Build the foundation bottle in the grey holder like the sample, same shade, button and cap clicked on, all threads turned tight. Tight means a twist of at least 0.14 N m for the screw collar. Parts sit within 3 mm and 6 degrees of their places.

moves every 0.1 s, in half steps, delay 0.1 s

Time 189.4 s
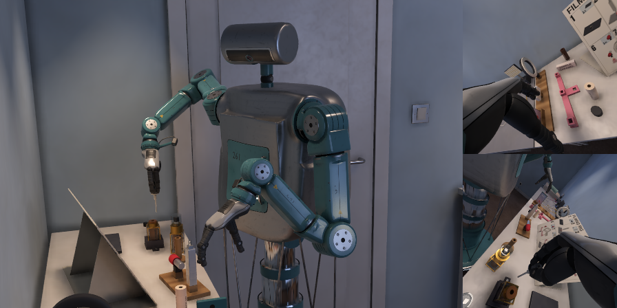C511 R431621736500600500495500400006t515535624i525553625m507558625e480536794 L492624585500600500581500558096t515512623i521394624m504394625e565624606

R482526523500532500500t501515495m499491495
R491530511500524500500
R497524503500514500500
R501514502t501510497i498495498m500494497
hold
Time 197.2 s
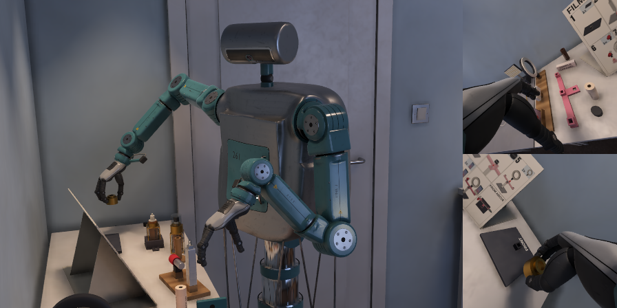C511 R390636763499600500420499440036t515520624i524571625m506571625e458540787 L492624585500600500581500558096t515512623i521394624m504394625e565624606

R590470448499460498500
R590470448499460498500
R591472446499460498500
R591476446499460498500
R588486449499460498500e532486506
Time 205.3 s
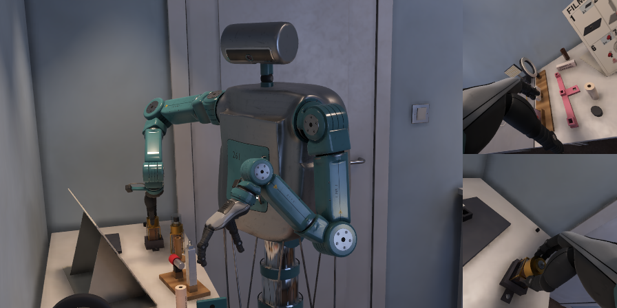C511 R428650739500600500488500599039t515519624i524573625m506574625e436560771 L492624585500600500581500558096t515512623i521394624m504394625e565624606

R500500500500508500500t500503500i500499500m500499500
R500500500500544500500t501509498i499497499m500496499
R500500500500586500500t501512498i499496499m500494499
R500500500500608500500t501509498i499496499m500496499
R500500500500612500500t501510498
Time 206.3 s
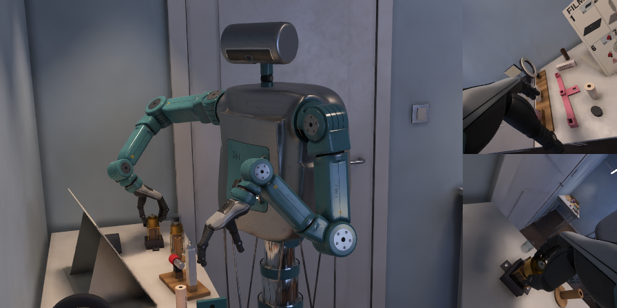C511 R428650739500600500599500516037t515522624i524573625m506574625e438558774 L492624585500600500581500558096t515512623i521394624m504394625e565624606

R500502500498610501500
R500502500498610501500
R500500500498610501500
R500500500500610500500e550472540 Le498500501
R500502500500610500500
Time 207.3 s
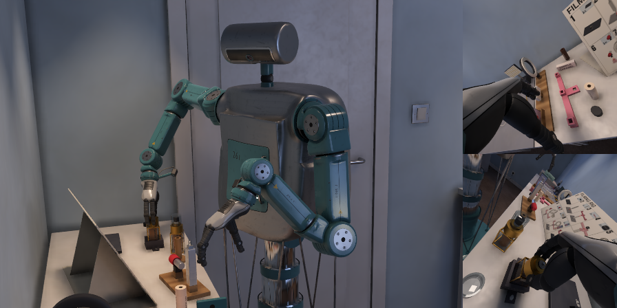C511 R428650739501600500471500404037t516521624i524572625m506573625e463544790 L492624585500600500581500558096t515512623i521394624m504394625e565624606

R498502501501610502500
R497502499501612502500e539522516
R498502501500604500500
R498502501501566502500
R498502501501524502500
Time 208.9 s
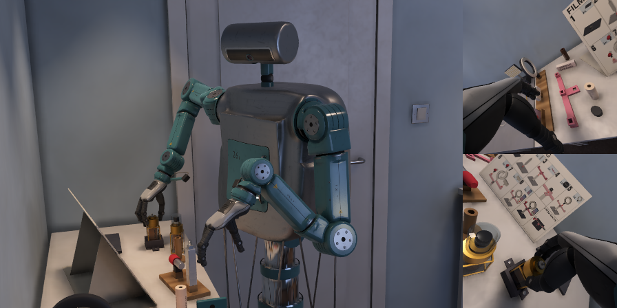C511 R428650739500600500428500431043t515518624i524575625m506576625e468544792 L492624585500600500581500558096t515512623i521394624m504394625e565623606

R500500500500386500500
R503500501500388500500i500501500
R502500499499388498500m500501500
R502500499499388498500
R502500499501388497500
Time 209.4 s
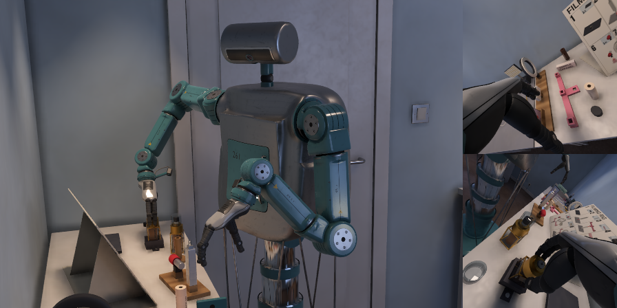C511 R428650739499600499531500405047t515516624i524578625m506578625e454549786 L492624585500600500581500558096t515512623i521394624m504394625e565623606

R502500499502388499500
R499500498502388499500
R499500498500388500500
R501500497500388500500
R501500497502388499500
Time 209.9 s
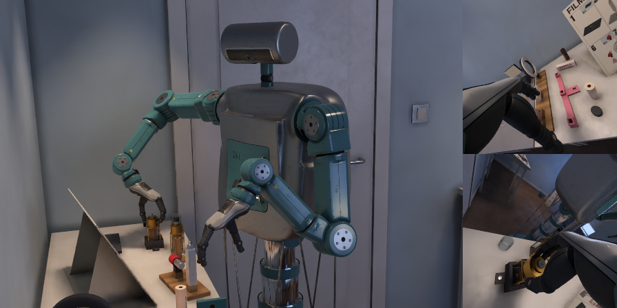C511 R428650740500600499597500477047t515516624i524578625m506578625e441556776 L492624585500600500581500558096t515512623i521394624m504394625e565623606

R501500497502388499500e467514465
R501500497500388500500
R499500498500388500500
R503500501501388502500
R502500499501388502500
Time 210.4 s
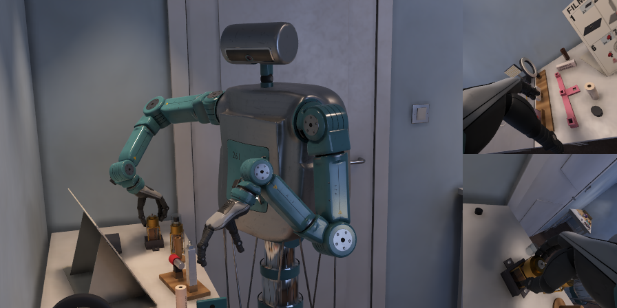C511 R428650739500600499570500571047t515516624i524578625m506578625e435560770 L492624585500600500581500558096t515512623i521394624m504394625e565624606

R500500500500390500500
R500500500500390500500
R500500500501396502500
R500500500501434502500
R500500500500474500500
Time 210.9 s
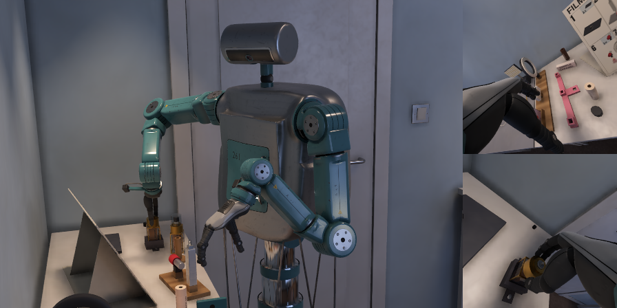C511 R428650739500600500482500598047t515516624i524578625m506578625e437560772 L492624585500600500581500558096t515512623i521394624m504394625e565624606

R497500499500496500500
hold
hold
R500500500
hold
hold
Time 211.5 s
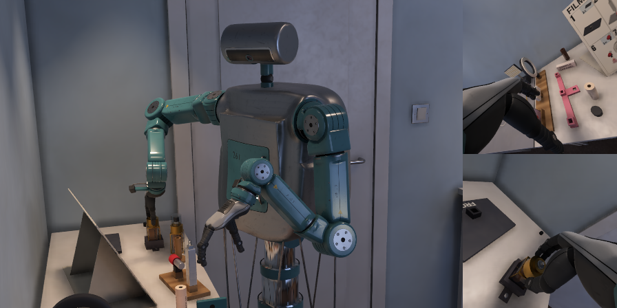C511 R428650739500600500477500597047t515516624i524578625m506578625e437560772 L492624585500600500581500558096t515512623i521394624m504394625e565624606

R500502500500502500500t500505500i500495500m500495500
R501502502500504500500
Rt500505500i500495500m500495500
Rt500499500i500495500m500495500
Rt500499500i500499500m500501500
R500500500500508500500t500507499i499497499m500498499
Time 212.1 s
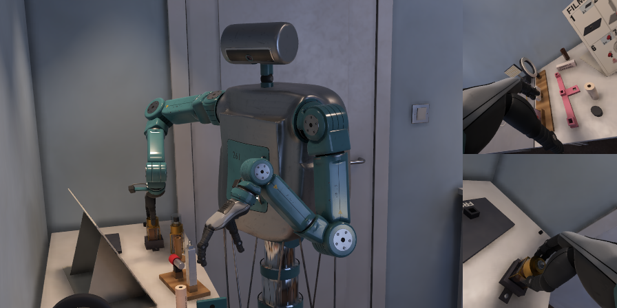C511 R428650740500600500479500598040t515517625i524572626m506573625e437560772 L492624585500600500581500558096t515512623i521394624m504394625e565624606

R500500500500542500500t501514498i499496499m500497499e489500485
R500502500500580500500t501517496i499493498m500493498
R500502500500600500500t502516497
R500500500500604500500i499492499m500492498
R500500500500604500500
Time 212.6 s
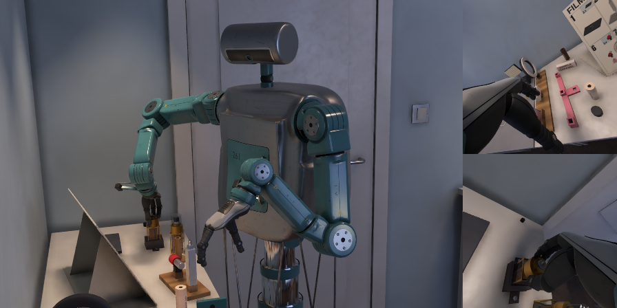C511 R428650739500600500535500594037t514521624i524572625m507573625e435560769 L492624585500600500581500558096t515512623i521394624m504394625e565624606

R500500500500604500500
R500500500499604498500
R500502500498604501500
R500502500498604501500
R500500500500604500500
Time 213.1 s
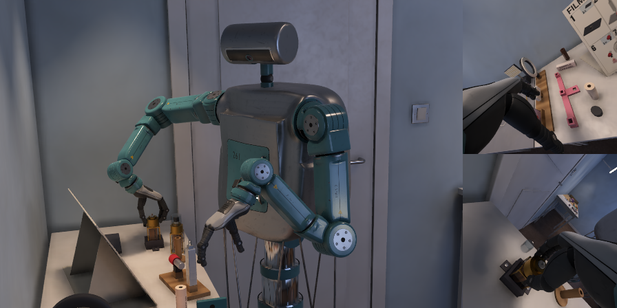C511 R428650739500600500599500516037t515521624i524572626m507573625e438558774 L492624585500600500581500558096t515512623i521394624m504394625e565624606

R498502501500602500500
R498502501498602501500
R500502500498604501500
R500502500500604500500
R500502500500602500500e551474538 Le501500502
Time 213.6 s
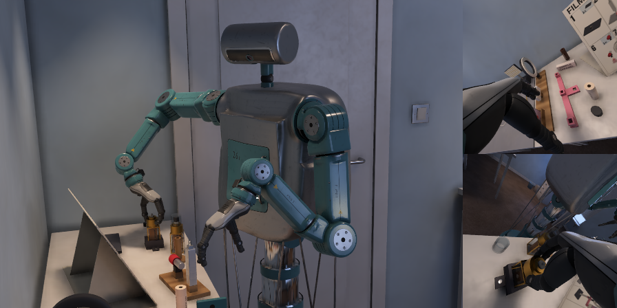C511 R428651739500600500570500429037t515521624i524572626m507573625e448552782 L492624585500600500581500558096t515512623i521394624m504394625e565624606

R500502500498602501500
R500502500498604501500
R501502502500604500500
R500502500501604502500
R500502500501602502500
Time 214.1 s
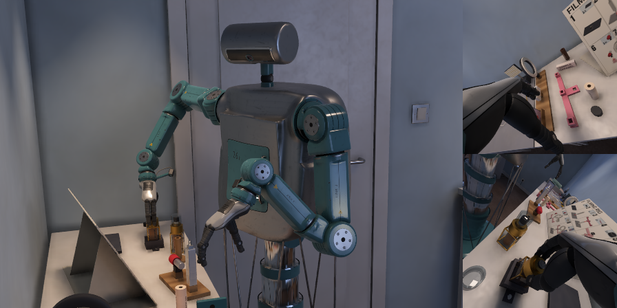C511 R428651739500600500484500401037t515521624i524572626m507573625e461545790 L492624585500600500581500558096t515512623i521394624m504394625e565624606

R500502500500602500500
R498502501500604500500
R498502501501604502500e536524513
R500504500501596502500
R501502502500562500500
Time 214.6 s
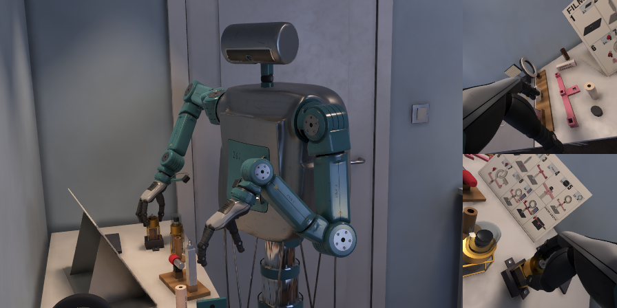C511 R428651739500600499411500454037t515521624i524572626m507573625e471548794 L492624585500600500581500558096t515512623i521394624m504394625e565624606

hold
hold
R498502501
hold
hold
Rt502512498i499493499m499494499e490496497
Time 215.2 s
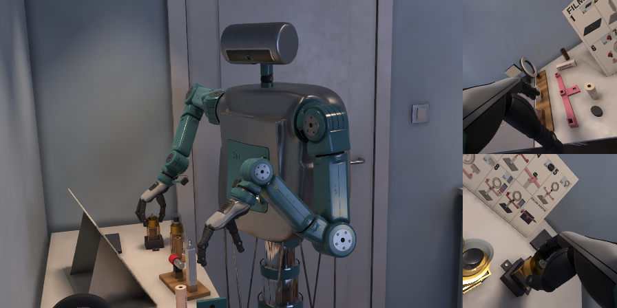C511 R428651739500600499407500463037t515521624i524572626m507573625e471549794 L492624585500600500581500558096t515512623i521394624m504394625e565624606

R498500501t500504500i500498500m500498500
R498500501501492502500t500499500i500501500m500501500e491488499
R498500501501478502500t500499500i500501500e490486497
R500500500500446500500t500499500i500502500m500502500
R499500498500414500500t500498500i500502500m500503500
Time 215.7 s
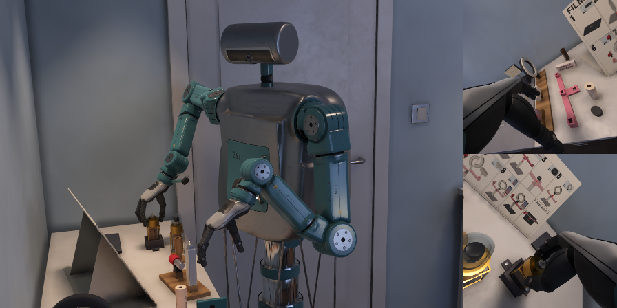C511 R428651739500600499415500447041t515518624i524574626m507574625e469546793 L492624585500600500581500558096t515512623i521394624m504394625e565624606

R498500501500396500500t500496500i500504500m500504500
R498500501500392500500
R500500500500394500500t500498500i500503500
R502500499500394500500
R502500499499394498500
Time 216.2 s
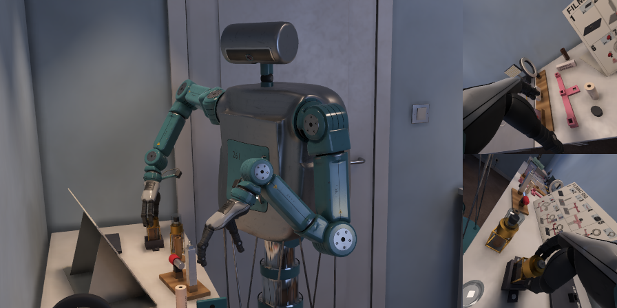C511 R428651740499600500495500400049t515515624i524579626m507578625e461547790 L492624585500600500581500558096t515512623i521394624m504394625e565624606

R502500499501394497500
R500500500502394499500
R500500500500394500500
R502500499501394497500
R502500499502394499500
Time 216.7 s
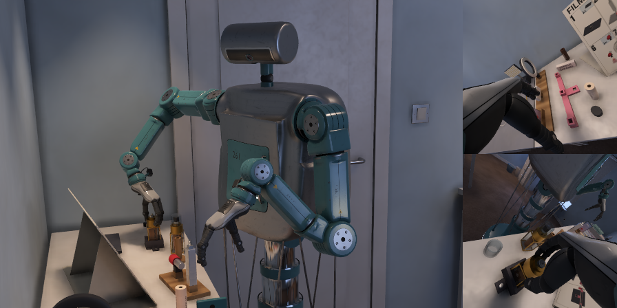C511 R428651740500600499579500439049t515515624i524579626m507578625e446553781 L492624585500600500581500558096t515512623i521394624m504394625e565624606

R501500497502394499500
R501500497502394499500
R501500497500394500500
R501500497500394500500
R502500499502396499500e476508472
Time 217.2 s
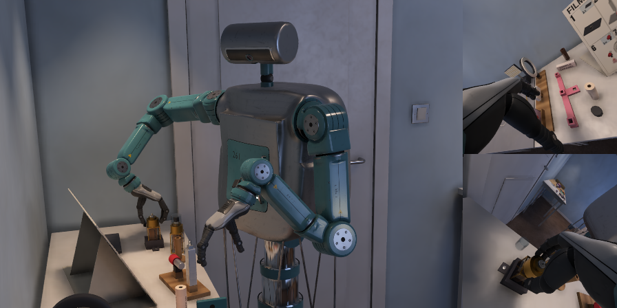C511 R428651740500600499595500531049t515515624i524579626m507578625e437559772 L492624585500600500581500558096t515512623i521394624m504394625e565624606

R500500500502396499500
R500500500501394502500
R502502499500394500500
R500500500500394500500
R500500500500396500500
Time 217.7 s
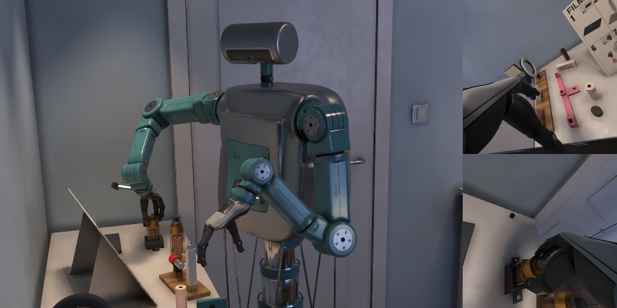C511 R428651740500600500528500596049t515515624i524579626m507578625e435560769 L492624585500600500581500558096t515512623i521394624m504394625e565624606

R500500500501396502500
R500500500501402502500
R499500498498438501500
R500500500498476501500
R498500501
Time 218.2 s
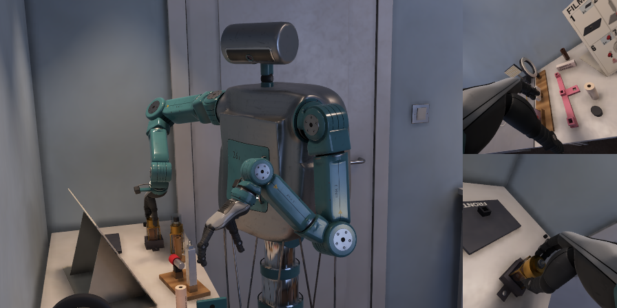C511 R428651739500600499463501593049t515515624i524579626m507578625e438560773 L492624585500600500581500558096t515512623i521394624m504394625e565624606

hold
hold
R500500500500502500500t500504500i500496500m500497500
R498500501500504500500t500506500i500494500m500495500
Ri500494500m500495500
Rt500505500i500493500m500495500
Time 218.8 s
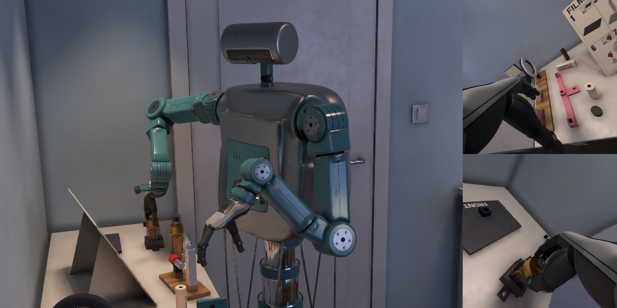C511 R428651739500600499465501593040t515519625i524574626m507574625e438560773 L492624585500600500581500558096t515512623i521394624m504394625e565624606

Rt500499500i500493500m499500500
R500500500500508500500t500505499i499496499m500498499e492498490
R500502500500544500500t501515497i499493498m500494498
R500502500500582500500t502526494i498490497m500490497
R500500500500604500500t503526493i498488497m500489497
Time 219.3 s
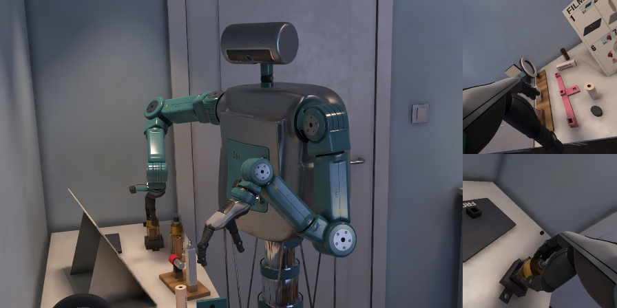C511 R428651739500600499494501600037t514520624i524571626m506572625e435560770 L492624585500600500581500558096t515512623i521394624m504394625e565624606

R500500500500608500500t503526493i498487497m499488497
R500500500499608498500
R500500500499608498500t504525493
R499500498500608500500
R499500498500606500500
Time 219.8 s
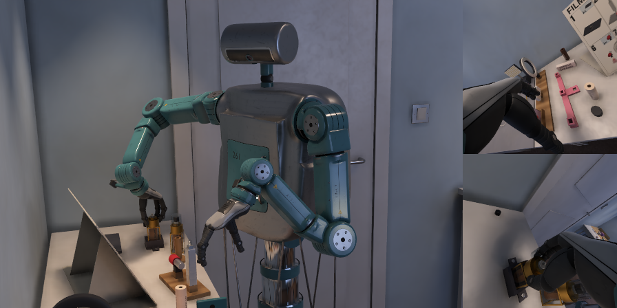C511 R428651740500600500580500560036t515521624i524571626m506572625e435560770 L492624585500600500581500558096t515512623i521394624m504394625e565624606

R500502500500606500500
R500502500498608501500
R498500501498608501500
R498502501498606501500
R498502501500606500500
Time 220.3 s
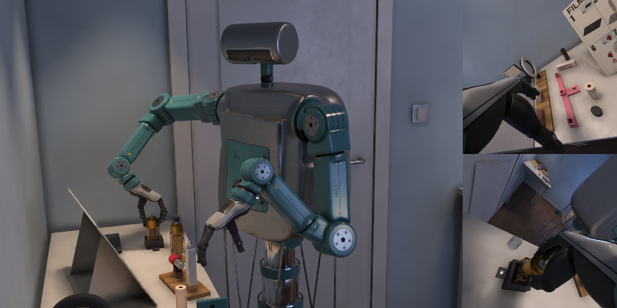C511 R428651740500600500597500477036t515521624i524571626m506572625e440557776 L492624585500600500581500558096t515512623i521394624m504394625e565624606

R498502501500608500500
R501502502501608502500e552472541 Le502500499
R501502502499606503500
R500504500499606503500
R503504501500606500500
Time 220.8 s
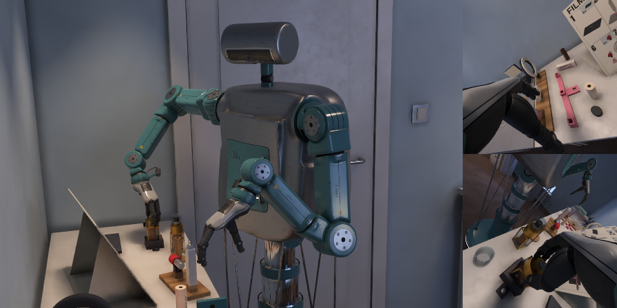C511 R427651739500600499535499406036t516521624i524571626m506572625e452550785 L492624585500600500581500558096t515512623i521394624m504394625e565624606

R503504501500608500500e556480527
R503504501500608500500
R503502501501608502500
R501504502501604502500
R503504501500588500500e532516512
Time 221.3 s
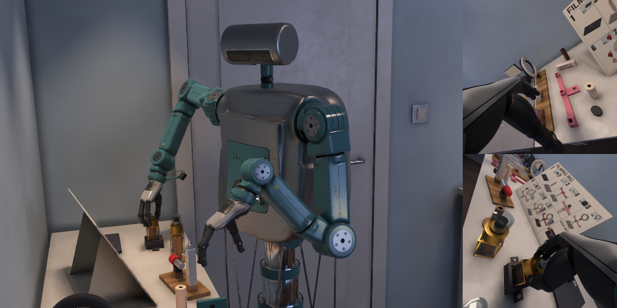C511 R428651740500600500435500424035t512522624i525571626m506572625e468546793 L492624585500600500581500558096t515512623i521394624m504394625e565624606

R500502500500572500500
R500502500500564500500t511524494i497485496m500487495
R503500497500558500500m500490496e485514494
R503500497500538500500
Rt514522494i496484495m500494498
